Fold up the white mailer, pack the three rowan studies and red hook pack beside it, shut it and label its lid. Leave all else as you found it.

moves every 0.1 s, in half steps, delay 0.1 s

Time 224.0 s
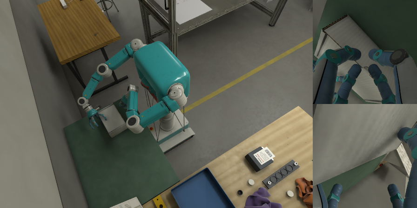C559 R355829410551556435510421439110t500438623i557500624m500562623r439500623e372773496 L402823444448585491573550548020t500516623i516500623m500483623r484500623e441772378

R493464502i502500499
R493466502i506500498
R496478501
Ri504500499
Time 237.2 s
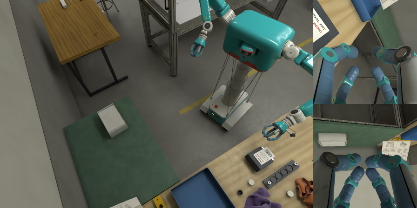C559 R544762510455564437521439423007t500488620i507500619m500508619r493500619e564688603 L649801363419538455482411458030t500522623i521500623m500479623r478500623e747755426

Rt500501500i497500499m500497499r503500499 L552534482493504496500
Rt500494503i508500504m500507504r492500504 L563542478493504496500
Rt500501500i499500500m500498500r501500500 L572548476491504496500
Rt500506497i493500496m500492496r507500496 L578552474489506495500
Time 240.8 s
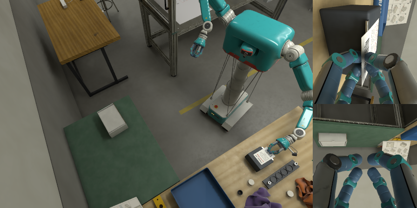C559 R544762510455564437521439423015t500486623i514500623m500515623r485500623e564688603 L660828347415528455516432428004t500508624i510500624m500491624r490500623e738795433

Lt500500499i499500499m500501499r505500499
Lr506500500
Lt500493497i491500495m500509495r507500496
Lt500487493i482500490m500519489r515500490
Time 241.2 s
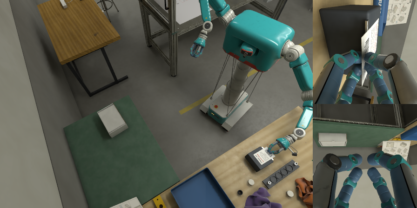C559 R544762510455564437521439423015t500486623i514500623m500515623r485500623e564688603 L660828347415528455516432428004t500508623i509500623m500491624r492500625e738795433

Lt500481489i474500483m500527482r523500482
Lt500487492i481500489m500520488r518500487
Lt500487492i481500488r519500487
Lt500485491i480500486m500521486r521500485
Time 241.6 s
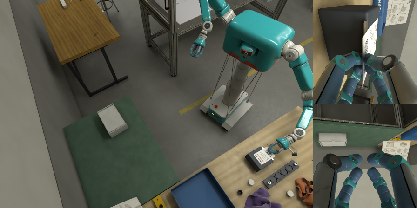C559 R544762510455564437521439423015t500486623i514500623m500515623r485500623e564688603 L660828347415527455516432429000t500506623i507500623m500493623r493500623e738795433

Lt500484490i477500484m500524484r523500483
Lt500483489i476500483m500525483r524500482
hold
hold
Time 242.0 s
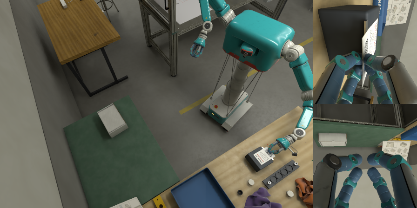C559 R544762510455564437521439423015t500486623i514500623m500515623r485500623e564688603 L660828347415527455516432429000t500506623i506500623m500494623r493500623e738796433

hold
hold
L501494502
L502490500
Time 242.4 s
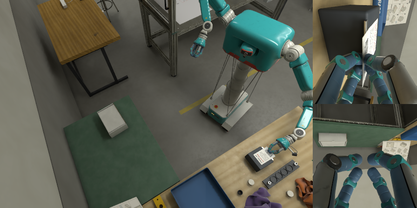C559 R544762510455564437521439423015t500486623i514500623m500515623r485500623e564688603 L660828347415527455516432429000t500506623i506500623m500494623r493500623e738795433

L500484500
L498478500
L497472497
L493470496500500498500
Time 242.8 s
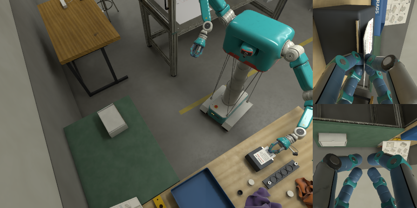C559 R544762510455564437521439423015t500486623i514500623m500515623r485500623e564688603 L659824347415528455516432428000t500506623i506500623m500494623r494500623e739793432

L491468496501500494500
L489466495504500493500
L487462495505500489500
L487462493507500487500
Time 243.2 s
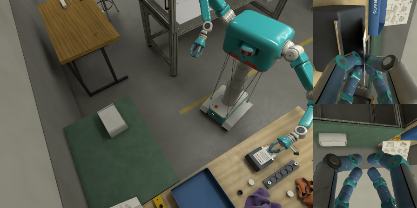C559 R544762510455564437521439423015t500486623i514500623m500515623r485500623e564688603 L656818346417534456512433427000t500506623i506500623m500494623r494500623e740784428

L485462492507500487500t500483488i477500484m500524483r523500483
L485462492507502487500
L485458492507502487500
L487458493505500489500
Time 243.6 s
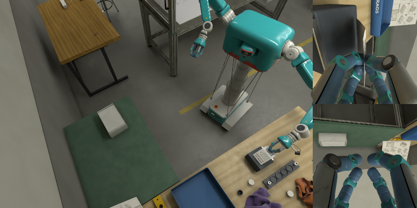C559 R544762510455564437521439423015t500486623i514500623m500515623r485500623e564688603 L653810344421544458505437423000t500506623i506500623m500494623r494500623e737771423

L491454496
L494456499501500496500
L498470500
L500488500500500500500
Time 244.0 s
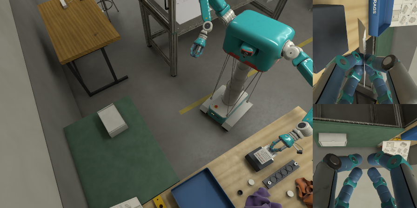C559 R544762510455564437521439423015t500486623i514500623m500515623r485500623e564688603 L652802343422547458503437422000t500506623i506500623m500494623r494500623e737763421

hold
hold
L525462514499500504500
L544428529499500506500
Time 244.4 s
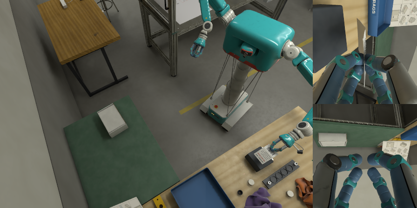C559 R544763510455564437521439423015t500486623i514500623m500515623r485500623e564688603 L653799344422546458504437422000t500506623i506500623m500494623r494500623e739762422

L524418545497500503500
L481426553497498503500
L444440552t500482488i478499485m500523484
L424456549
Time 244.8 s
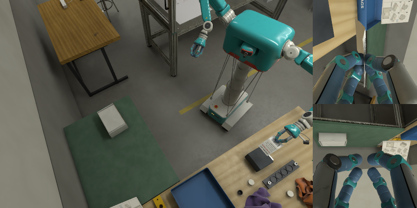C559 R544762510455564437521439423015t500486623i514500623m500515623r485500623e564687603 L651784354421544456507436423000t500506623i506500623m500494623r494500623e745747425

L427464548
L437470546
L443472546500498502500
L437472555
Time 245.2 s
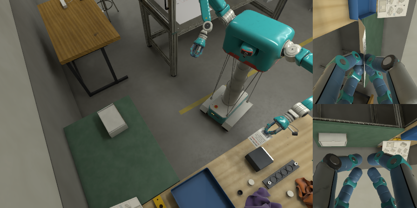C559 R544762510455564437521439423015t500486623i514500623m500515623r485500623e564688603 L637778364421543456508436424000t500506623i506500623m500494623r494500623e739741423

L430468565500498502500
L429468571500496502500e465516483
L432468574500496502500e459510484
L437468581500496502500
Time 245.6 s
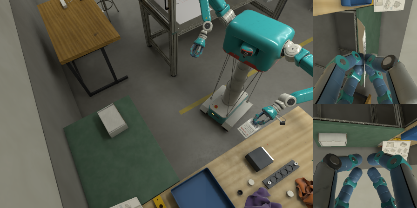C559 R544762510455564437521439423015t500486623i514500623m500515623r485500623e564688603 L621772379422542454510436424000t500506623i506500623m500494623r494500623e733743420

L446472588
L451474591500498502500
L456478594500496502500e450512486
L465484601500496502500e445506489
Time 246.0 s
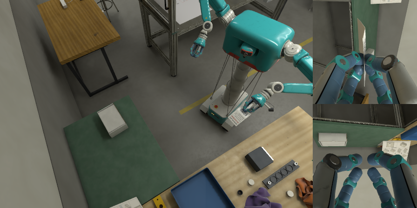C559 R544762510455564437521439423015t500486623i514500623m500515623r485500623e564688603 L610767398423542452512436425000t500506623i506500623m500494623r494500623e723746417

L475488603e447508491
L483492605500498502500e444508493
L490492599500496502500
L495494563
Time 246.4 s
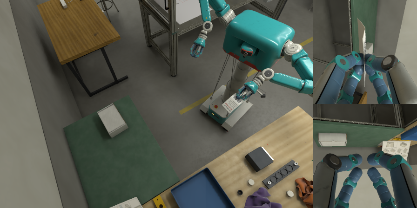C559 R544762510455564437521439423015t500486623i514500623m500515623r485500623e564687603 L606766420424541450515435425000t500506623i506500623m500494623r494500623e711747415

L499496522
hold
hold
Lt500482487i479499486 B500500499
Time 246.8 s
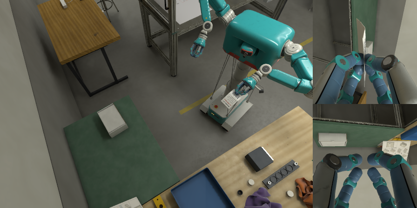C559 R544762510455564437521439423015t500486623i514500623m500515623r485500623e564687603 L606765423424541449515435425000t500506623i506500623m500494623r494500623e709748415

B500500493
B500500481
L501498502 B500500467
R501496504 L501496504 B500499454
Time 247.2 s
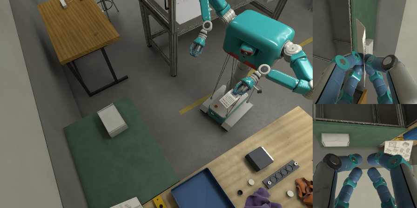C559 R543762516452564440517439422015t500486623i514500623m500515623r485500623e567687608 L600766426421541453511435425000t500506623i506500623m500494623r494500623e702748413

R499498504 B500497444
L498498501 B500496436
L498498501t500481487i479499486 B500494430
R501498502 Li479499486 B500492427
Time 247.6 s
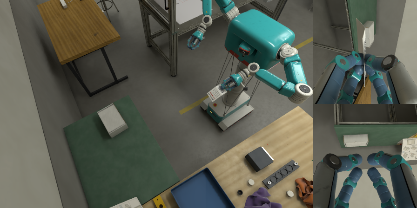C559 R540762538442564449503439421015t500486623i514500623m500515623r485500623e580688624 L579766439414541469497435424000t500506623i506500623m500494623r494500623e677748407

Li479499486 B501490426
Li479499486 B500488429
Li479499486 B500486434
R502496500 Li479499486 B500483439
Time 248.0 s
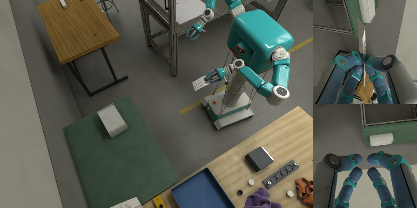C559 R541762564432564463486439422015t500486623i514500623m500515623r485500623e599688639 L557766458409541488481435426000t500506623i506500623m500494623r494500623e646748406

Li479499486 B501481448
Li479499486 B501479460
R500498498 Li479499486 B501478470
Li479498486 B502477480
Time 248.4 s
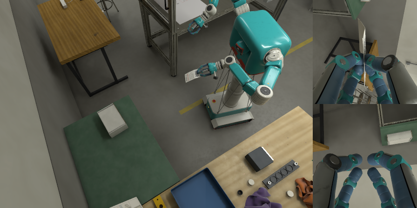C559 R543763577428564471476439424015t500486623i514500623m500515623r485500623e610688645 L547766471409541498472435429000t500506623i506500623m500494623r494500623e630748408

R504496499 L506496499i479498486 B504476487
Li479498486 B508475496
Lt500481486i479498486 B515475501
R498498500 Li479498486 B521475514
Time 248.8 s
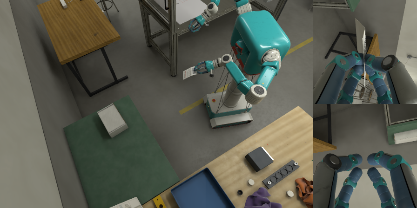C559 R544762584426563476472439426015t500486623i514500623m500515623r485500623e614688648 L542765477409540504468435431000t500506623i506500623m500494623r494500623e620748410

Li479498486 B526475519
Li479498486 B532476518
L504496499i479498486 B538476518
Li479498486 B543477518
